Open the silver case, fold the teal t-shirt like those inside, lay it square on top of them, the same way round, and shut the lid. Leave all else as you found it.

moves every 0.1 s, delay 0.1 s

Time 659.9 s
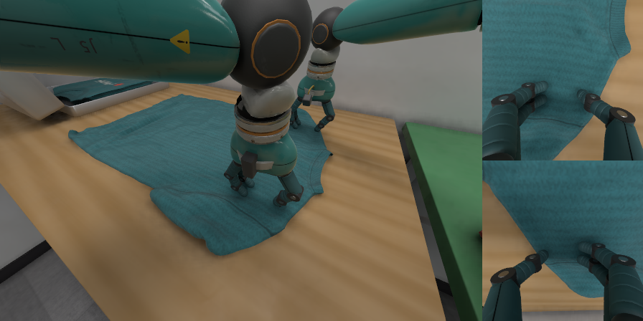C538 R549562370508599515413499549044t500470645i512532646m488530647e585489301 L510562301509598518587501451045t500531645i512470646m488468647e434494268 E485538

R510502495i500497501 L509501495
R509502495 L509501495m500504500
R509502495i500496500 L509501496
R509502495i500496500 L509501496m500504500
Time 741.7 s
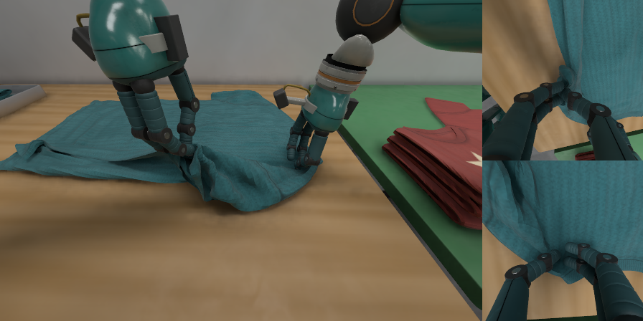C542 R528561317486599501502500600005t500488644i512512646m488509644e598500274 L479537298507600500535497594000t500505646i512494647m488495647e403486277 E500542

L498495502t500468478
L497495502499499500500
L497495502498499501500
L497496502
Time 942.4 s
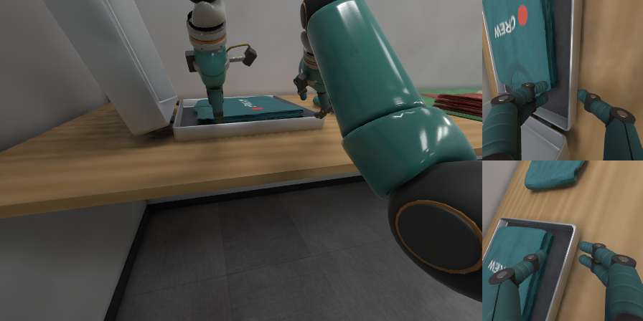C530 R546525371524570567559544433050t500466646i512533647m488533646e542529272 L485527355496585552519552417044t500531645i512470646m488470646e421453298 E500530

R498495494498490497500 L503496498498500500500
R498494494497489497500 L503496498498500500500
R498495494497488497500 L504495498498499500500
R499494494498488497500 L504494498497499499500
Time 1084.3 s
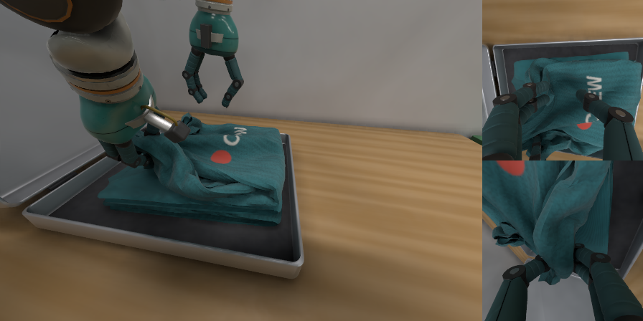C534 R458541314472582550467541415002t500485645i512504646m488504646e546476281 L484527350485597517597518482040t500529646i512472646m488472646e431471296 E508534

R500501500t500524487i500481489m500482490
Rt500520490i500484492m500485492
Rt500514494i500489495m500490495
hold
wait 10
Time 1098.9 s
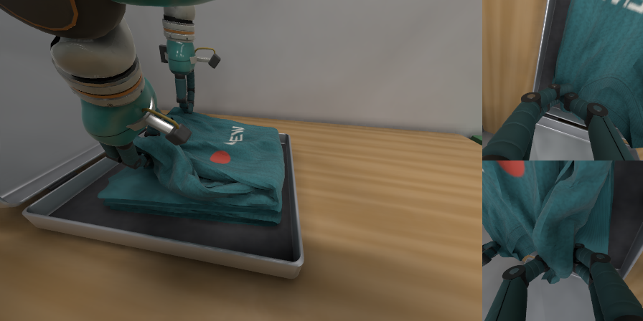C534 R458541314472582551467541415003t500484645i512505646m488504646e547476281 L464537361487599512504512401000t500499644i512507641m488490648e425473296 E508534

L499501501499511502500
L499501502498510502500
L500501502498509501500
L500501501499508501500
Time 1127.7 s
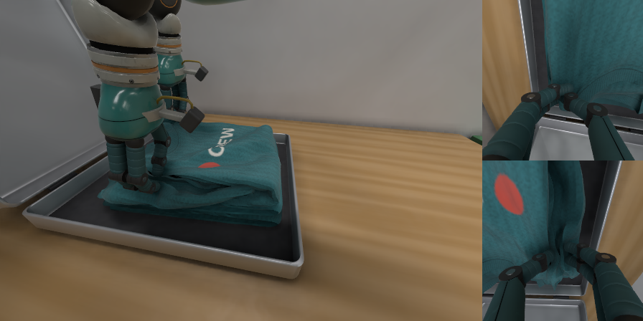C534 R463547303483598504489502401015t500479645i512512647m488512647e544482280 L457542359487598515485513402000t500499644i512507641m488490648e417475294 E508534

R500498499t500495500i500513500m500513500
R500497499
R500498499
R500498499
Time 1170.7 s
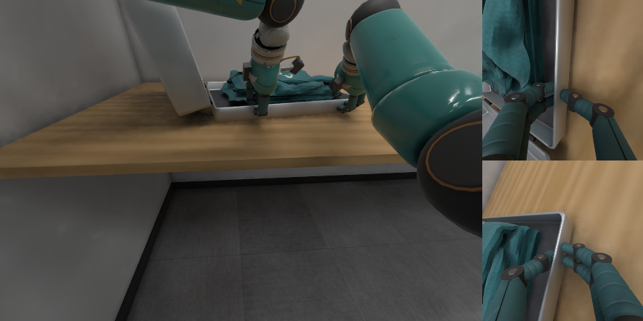C534 R573537380530572563547546425004t500483644i512505645m488505645e545520273 L510538362494585553522553418001t500504643i512485646m488487646e442477310 E508534

R507501511503497501500 L512500497500499500500
R506501511503496501500 L512500497500499499500t500481489i500525488m500526486
R506501510 L512500496500498499500
R506501510503496501500 L512500496
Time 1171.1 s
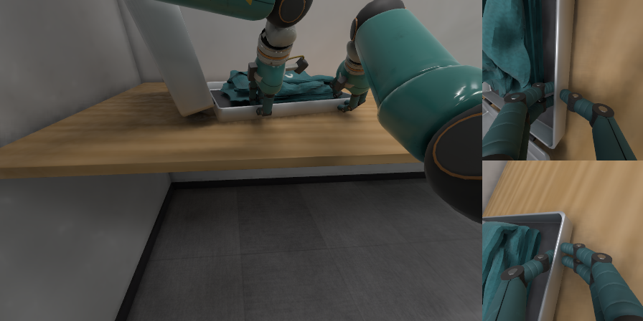C534 R574537382529572564549546426004t500483644i512505645m488505646e547519275 L512538362493585553525553419001t500504643i512485646m488486646e445478310 E508534

R506501510503496501500 L512500496500499500500
R506501511503496501500 L512500496500499500500
R506501511503496501500 L513500495500498499500
R506502511503496501500 L513500495
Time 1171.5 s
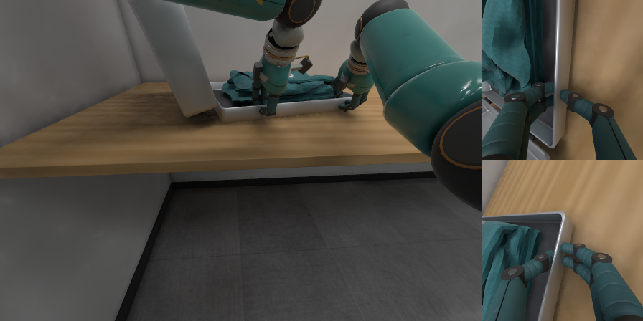C534 R576537384526572564551546428004t500483644i512505645m488505646e549518276 L514538362491584553528553420001t500503643i512485646m488486646e449478309 E508534

R506502511503496501500 L513500495500499500500
R506502511503496501500 L514500494500499500500t500482490i500525487m500527485
R506502511503496501500 L514500494500498499500
R506502511503496501500 L514500494
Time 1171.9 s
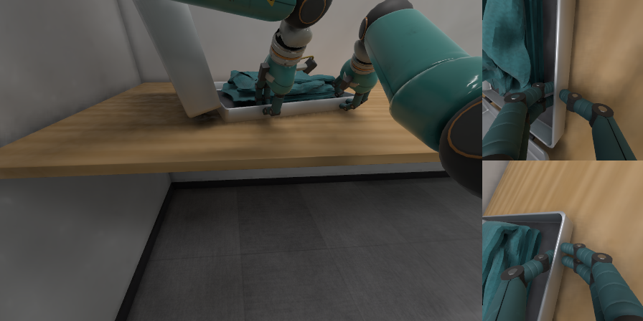C534 R577537386524572565554546429005t500483644i512505645m488505645e551517277 L516538362489584553531553421001t500503643i512485646m488486646e452478309 E508534

R506502511503496501500 L514500494499499500500
R506502511503495501500 L514500493499499500500
R505502511503495501500 L514500493500499499500
R505502511503496501500 L515500493500499499500t500477484i500523489m500524488
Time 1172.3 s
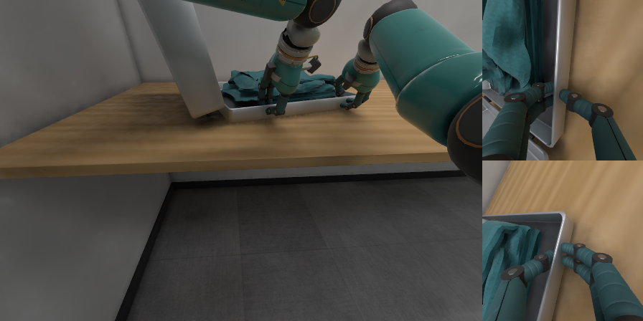C534 R579537388522572566556546432005t500483644i512505645m488505645e553515278 L518538363487584552534553422001t500503643i512485646m488485646e456478308 E508534

R505502512503496501500 L515500493500498500500
R505502512503495501500 L515500493
R505502512503495501500 L514500494499499500500t500483488i500526488m500528487
R504502512503495501500 L514499494499499499500t500485490i500528487m500529486
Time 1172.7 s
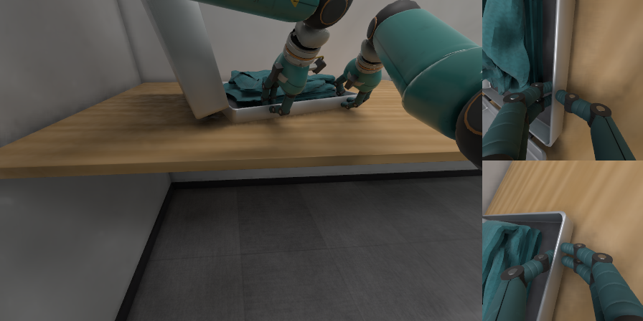C534 R580537390520571567559546433005t500483644i512505645m488505645e555514280 L521538363485584552536553423000t500498640i512482647m488483647e460478307 E508534

R504502512503495501500 L515499493500499499500
R504502511503495501500 L515500493500499499500t500484489i500526488m500527487
R504502511503495501500 L515500493499499500500
R503502512502495501500 L515500493499499500500
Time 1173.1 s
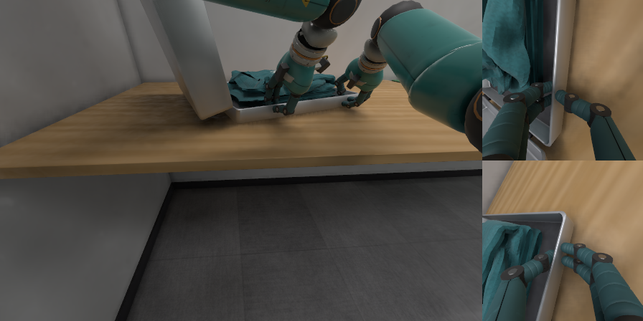C534 R582537392518571568561546436005t500483644i512505645m488505645e557512281 L523538363483584551539553425000t500497640i512482647m488482648e464478306 E508534

R503502512502495502500 L515500493499499499500
R503502512503494502500 L515500492499499499500
R502502512503494501500 L515500492499498500500
R502502512503495501500 L516500492
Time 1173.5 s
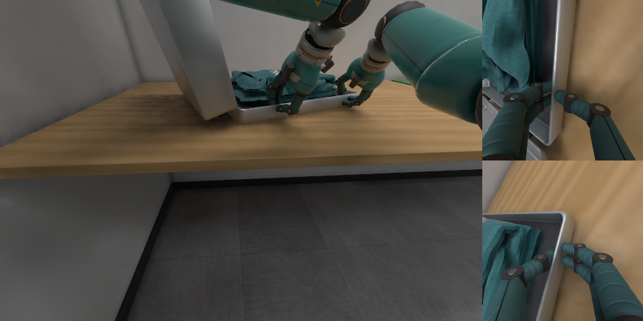C534 R583537395515571568563546438005t500483644i512506645m488505645e560510283 L525538363481584550542553427000t500496639i512482648m488482648e468478305 E508534

R502502512503495501500 L516500492500499499500
R501502511503495501500 L515500492500499499500
R501502511503495502500 L515500492
R501502511502495502500 L514500492499500499500
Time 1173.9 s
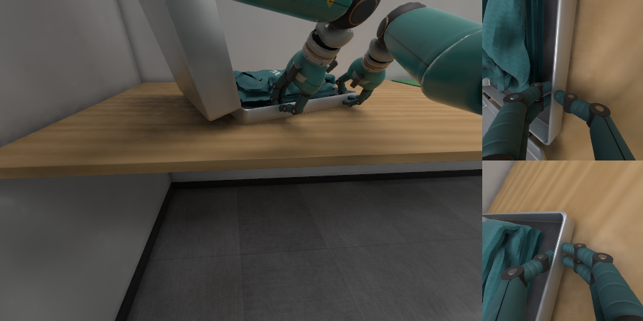C534 R584537397513571569565546440005t500483644i512506645m488505645e561507284 L527538363479584550544554428000t500496639i512481648m488481648e472478303 E508534

L513500491499500499500
R499502507503496501500
R498502506
hold
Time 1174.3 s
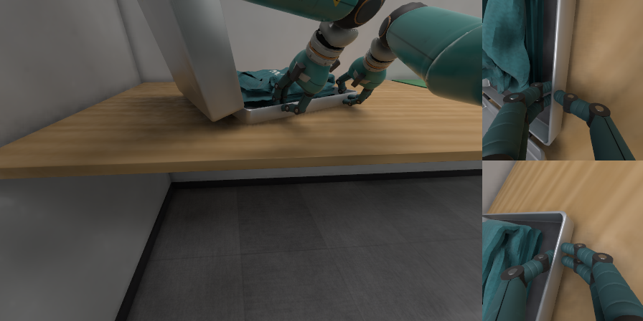C534 R585537398512571569566546441005t500483644i512505645m488505645e562506285 L529538363479584550545553429000t500496639i512481648m488481648e474478302 E508534

hold
hold
L506500492 B500499501
B500496504
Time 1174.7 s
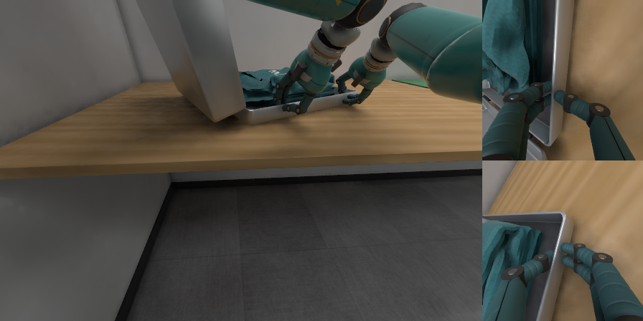C534 R585537398512571570566546441005t500483644i512505645m488505645e563506285 L529538363480584550545553428000t500496639i512481648m488482648e474478302 E508534

B501493508
B501490512
B501489513
B501489513
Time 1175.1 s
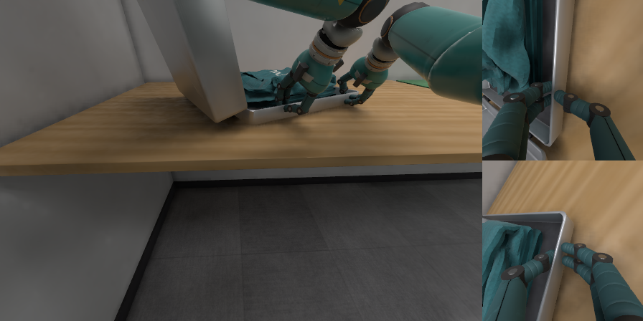C534 R586537397513571569566546441005t500484644i512506645m488506645e562506285 L530538362480584550545553428000t500496639i512481648m488482648e474478302 E508534

B501492510
B500496506
hold
R488503508 B500500501
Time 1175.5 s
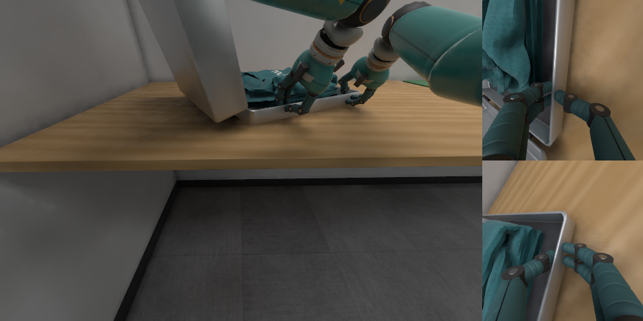C534 R586537397513571569566546441005t500484644i512506646m488506646e562506285 L530538362480584550545553428000t500496639i512481648m488482648e474478302 E508534

B501499502
B501497503
B500496504
B500496505
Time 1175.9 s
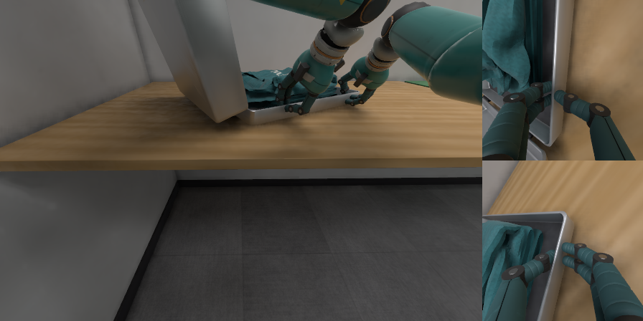C534 R586537397513571569566546441005t500484644i512506646m488506646e562506285 L530538362480584550545553428000t500496639i512481648m488482648e474478302 E508534

B500495506
B501494507
B501493508
B501493508
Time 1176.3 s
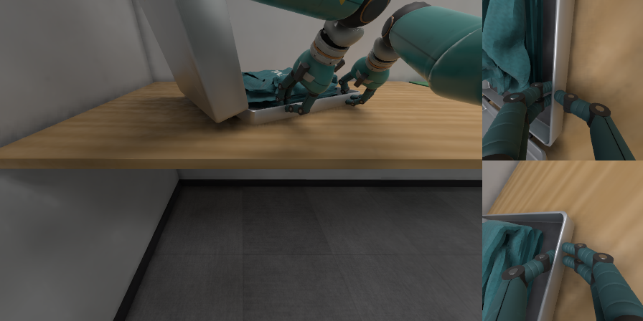C534 R586537397513571569566546440005t500484644i512507646m488506646e562506285 L530538362480584550545553428000t500496639i512481648m488482648e474478302 E508534

B500492509
B500491510
B501491511
B501491511
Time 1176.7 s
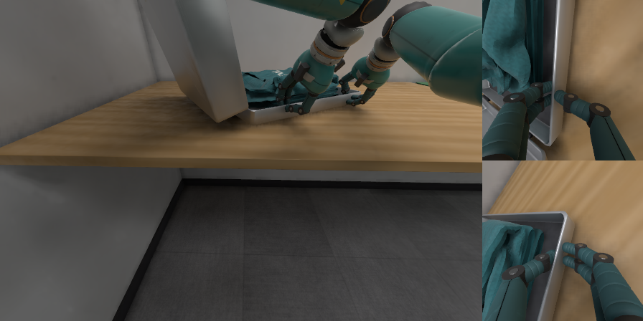C534 R587537397513571569566546440005t500485644i512507646m488507646e562507285 L531538362481584550544553428000t500496639i512481648m488482648e474478302 E508534

B501490511
B501489512
B501489512
B501490512
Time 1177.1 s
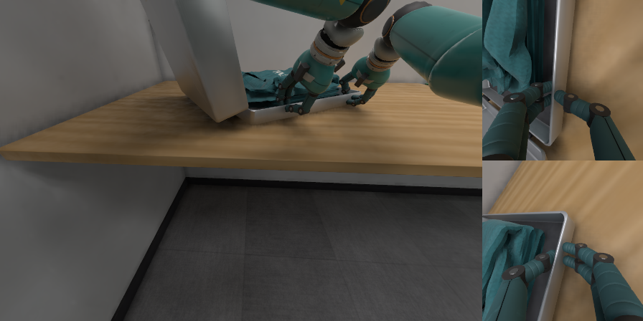C534 R587537397513571569566546440005t500485644i512507646m488507646e562507284 L530538362481584550544553428000t500496639i512481648m488482648e474478303 E508534

B501490512
B501489513
B501489513
R499500501500500500500 L499500501500500500500 B500500500
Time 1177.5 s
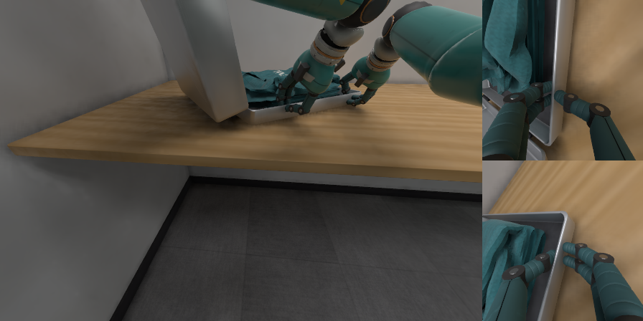C534 R587537397514571569566546440005t500485644i512508646m488507646e562507285 L531538362481584550544553428000t500496639i512481648m488482648e474478302 E508534

hold
Ri500477489m500478489
Rt500529484i500479488m500480489
hold
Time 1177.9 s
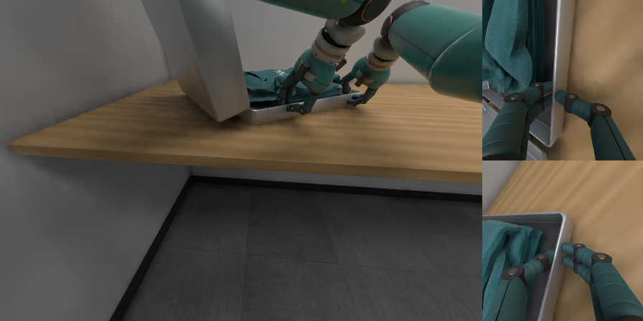C534 R587537397515572568565544439004t500483644i512505646m488505645e562506285 L530538362481584550544553428000t500497639i512482648m488483648e474478302 E508534

R500500500
hold
hold
hold
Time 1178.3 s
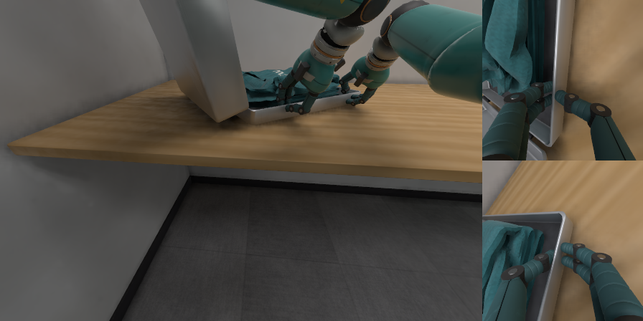C534 R587537397515572568565544439004t500483644i512505646m488505645e563506285 L531538362481585550544553428000t500497639i512482648m488483648e475478302 E508534

hold
R500500500500500500500 L500500500
hold
hold
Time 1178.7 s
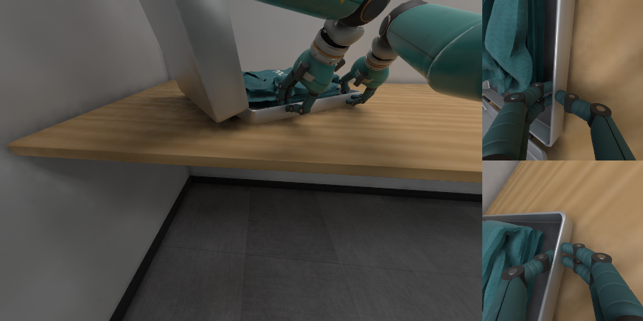C534 R587537397516573567565543437004t500484644i512505646m488505645e562505285 L531538362481585550544553428000t500497639i512482648m488483648e475478302 E508534

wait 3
B500499501
B500497504
B501494508
B502491511
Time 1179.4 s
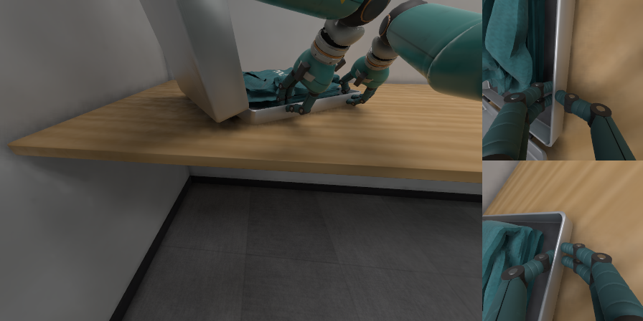C534 R587537396516573567565543437004t500484644i512505646m488505645e563505285 L531538362481585550544553427000t500497639i512483648m488483648e475478302 E508534

B502488514
B502487516
Rt500526485i500476488m500477488 B502486517
B503486517
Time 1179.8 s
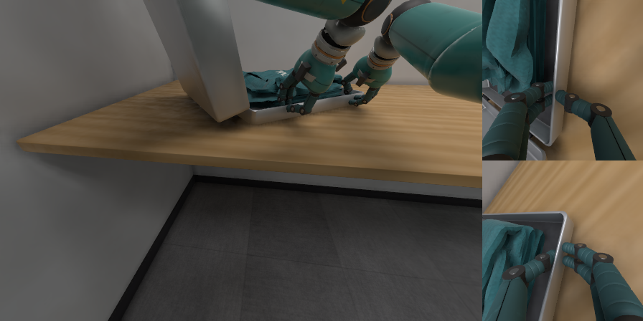C534 R588536395517573566564542436004t500486644i512507646m488506646e562506285 L532538362482585550544553427000t500497639i512483648m488483648e475478302 E508534

B503487516
B502489515
B501491512
B501494509
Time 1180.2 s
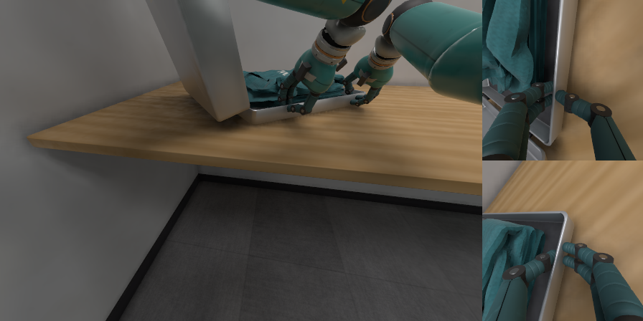C534 R589536395518573566564542436004t500486644i512507646m488506646e562506285 L532538363482584550544553427000t500497639i512483648m488483648e475478302 E508534

B500497505
Lt500483488i500524488m500526487
B500499501
B501498502
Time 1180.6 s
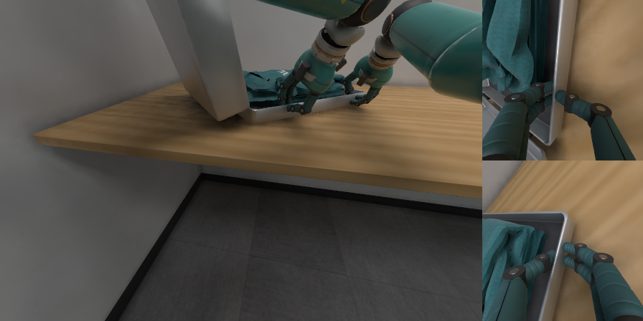C534 R589536396518573566564542436004t500486644i512507646m488506646e562506285 L532538363482584550544553427000t500497639i512483648m488483648e475478302 E508534

B501497503
B501496504
B501494505
B501493506
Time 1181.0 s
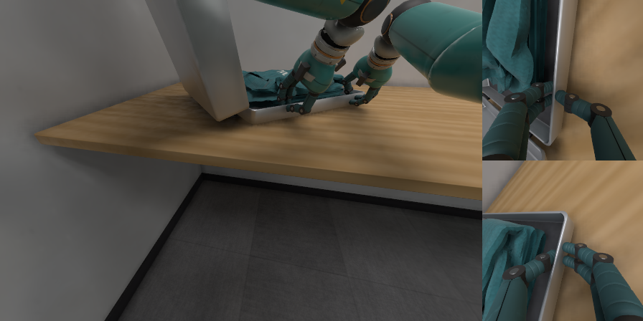C534 R588536396517573566564542436004t500486644i512507646m488506646e563506285 L531538363482584550544553427000t500497639i512483648m488483648e475478302 E508534

B501493507
B501493508
B501492509
B502491510
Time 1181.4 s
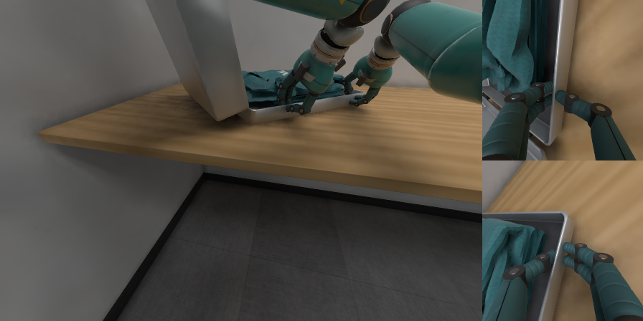C534 R588536395518573566564542436004t500486644i512507646m488506646e562506285 L531538363482584550544553427000t500497639i512483648m488483648e475478302 E508534

B502490510
B502490511
B502490511
B502490511
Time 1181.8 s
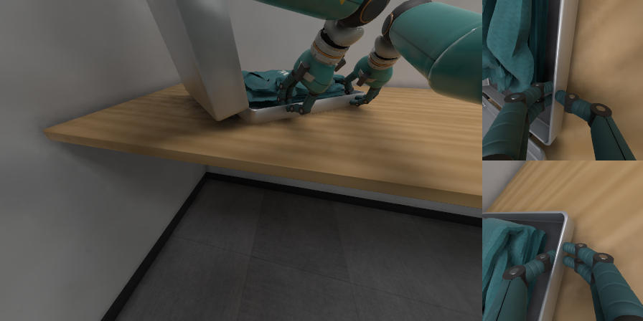C534 R589536395518573566564542436004t500486644i512508646m488507646e562506285 L531538363482584550544553427000t500497639i512483648m488483648e475478302 E508534

B502489511
B502489512
B502490511
B502490511
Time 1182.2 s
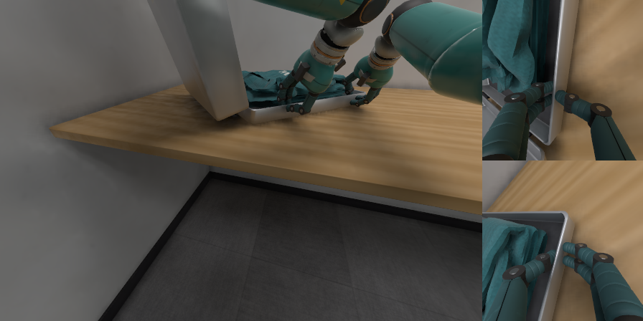C534 R589536395518573566564542436004t500486644i512508646m488507646e562506285 L531538363482584550544553427000t500497639i512483648m488483648e474478302 E508534

B502490511
B502490510
B501491509
B501492509
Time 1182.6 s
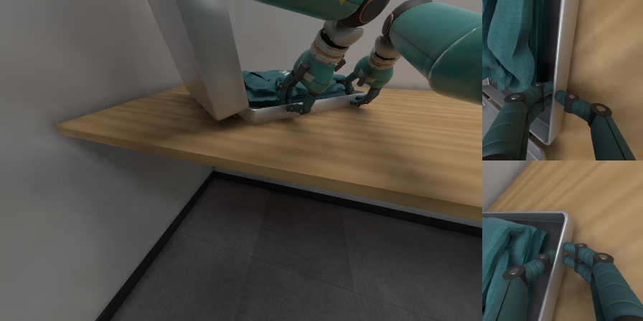C534 R589536395518573566564542436004t500486644i512508646m488507646e562506285 L531538363482584550544553427000t500497639i512483648m488483648e475478302 E508534

B501493508
Lt500485490i500525487m500528486 B502493507
B501494506
B501495506
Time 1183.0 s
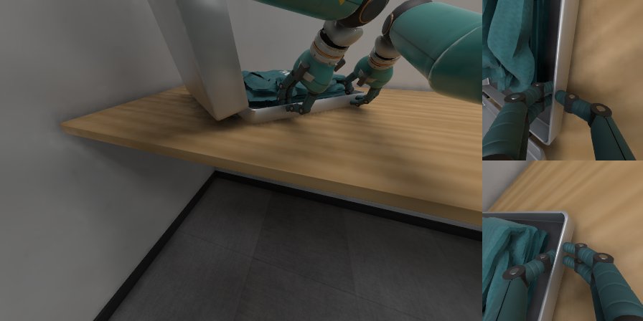C534 R589536395518573566564542436004t500486644i512508646m488507646e562506285 L531538363482584550544553427000t500497639i512483647m488483648e474478302 E508534

B501496504
B501497503
hold
hold
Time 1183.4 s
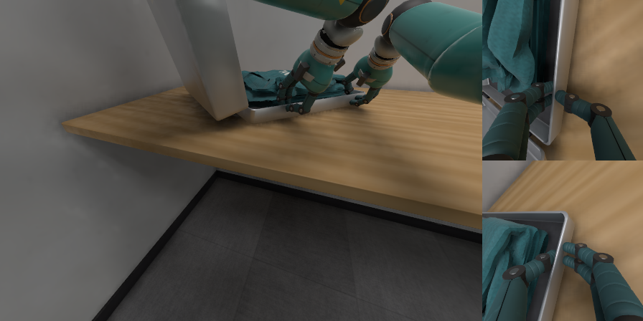C534 R588536395518573566564542436004t500486644i512508646m488507646e562506285 L531538363482584550544553427000t500497639i512483647m488483648e474478302 E508534

B500499501
B500498502
B500496504
B501495505
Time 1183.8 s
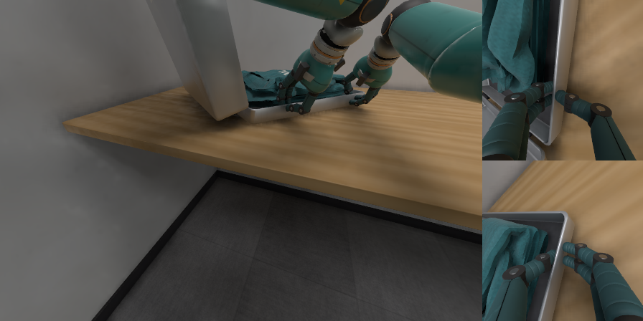C534 R588536396517573566564542436004t500486644i512507646m488507646e562506285 L531538363481584550544553427000t500497639i512483647m488483648e475478302 E508534

B501494507
B501493508
B502491509
B502490510
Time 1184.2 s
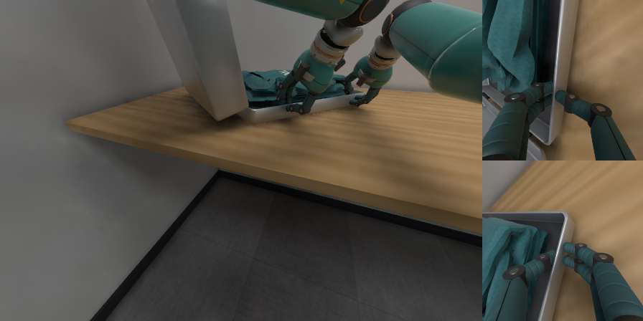C534 R589536395518573566564542436004t500486644i512508646m488507646e563506285 L531538363482584550544553427000t500497639i512483647m488483648e475478302 E508534

B502490510
B502490511
B502490511
B502490511
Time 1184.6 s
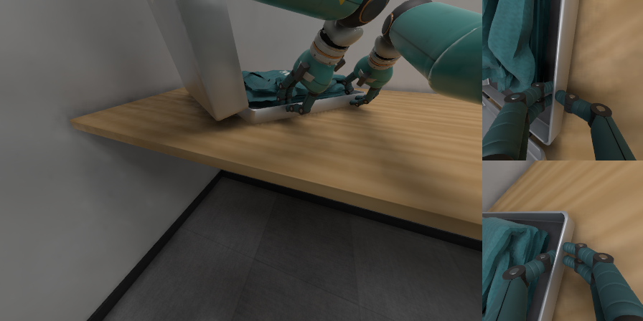C534 R589536395518573566564542436004t500486644i512508646m488507646e562506285 L531538363482584550544553427000t500497639i512483647m488483648e475478302 E508534

B502491511
B502491510
B501492509
B501493508
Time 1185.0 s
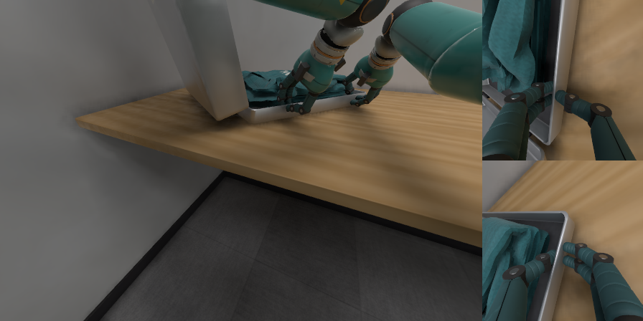C534 R589536395518573566564542436004t500486644i512508646m488507646e562506285 L531538363482584550544553427000t500497639i512483647m488483648e475478302 E508534

B501494507
B501495505
B501496504
hold
